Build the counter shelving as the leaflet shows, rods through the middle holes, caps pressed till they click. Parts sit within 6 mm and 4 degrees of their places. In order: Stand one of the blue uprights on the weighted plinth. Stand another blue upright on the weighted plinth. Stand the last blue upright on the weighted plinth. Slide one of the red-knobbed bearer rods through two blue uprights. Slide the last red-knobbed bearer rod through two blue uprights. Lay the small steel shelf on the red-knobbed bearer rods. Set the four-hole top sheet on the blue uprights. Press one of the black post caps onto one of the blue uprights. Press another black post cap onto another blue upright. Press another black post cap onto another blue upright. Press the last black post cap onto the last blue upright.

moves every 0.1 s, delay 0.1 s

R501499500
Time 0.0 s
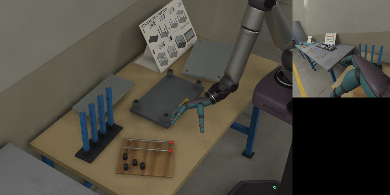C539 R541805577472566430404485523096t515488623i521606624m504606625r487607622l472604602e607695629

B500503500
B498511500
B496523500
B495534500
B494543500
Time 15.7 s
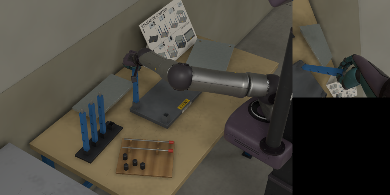C539 R489821696529578556411500546014t518538621i523567624m504566623r491540566l479539560e534748581

R502505500e500499504
R502504500e500499504
R502502500e500499503
Re500500501
hold
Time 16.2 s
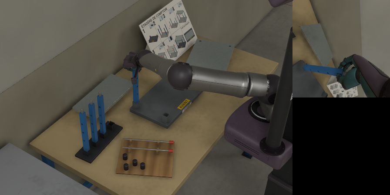C539 R489823696529578556411500546014t518538621i523567624m504566623r491540566l479539560e534748582

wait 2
Rt500510496i500495498m500495498
R502500500t501500500i500499500m500499500
R502499500t500498500i500502500m500502500
R502498500t500496500i500504500m500504500
Ri500504500m500504500
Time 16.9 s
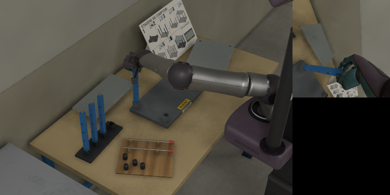C539 R489823696529578556411500546018t518535622i523569624m503567624r491540566l479539560e534747583

R501496500
R501494500t499492502i500500501m501501501
R501490500t498490502m502501501
R501482499t498491502i501500501m502501501
R501474498m502501501
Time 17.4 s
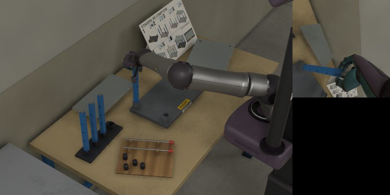C539 R489821696529578556411500546031t516525623i523572625m505571624r491540566l479539560e534747582

R500468496t499497501m501501501
R500465496
R499470495
R500476496
R500486498
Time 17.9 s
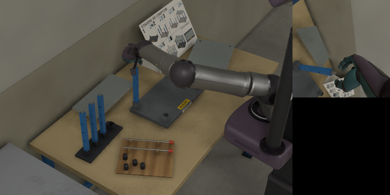C539 R488809694529578556411500546037t515521625i524572625m506572626r491540566l479539560e535743579

R501493499
hold
hold
hold
B499500500
B491498500
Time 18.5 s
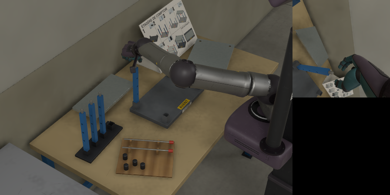C539 R488807694529578556411500546037t515521625i524572625m506572626r491540566l479539560e536742578

B478496500
B468494500
B469494500
B482496500
hold
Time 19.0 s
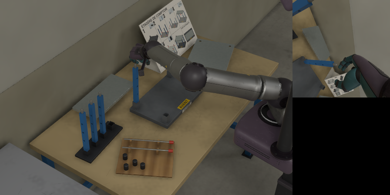C539 R499806687528578556411500546037t515521625i524572625m506572626r491540566l479539560e546741571

hold
hold
R503498499
hold
hold
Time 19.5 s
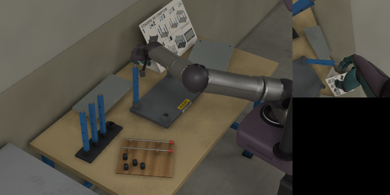C539 R499807687529578556411500546037t515521625i524572625m506572626r491540566l479539560e546742571

hold
hold
hold
R499498497500497500500
R494496493500493500500
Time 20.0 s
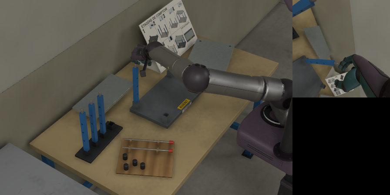C539 R499807687529578556411500546037t515521625i524572625m506572626r491540566l479539560e547742571

R487493486500485500500
R480491479500478500500
R473489472500472500500
R469486468500467500500e539430550
R465485465500464501500e544437561
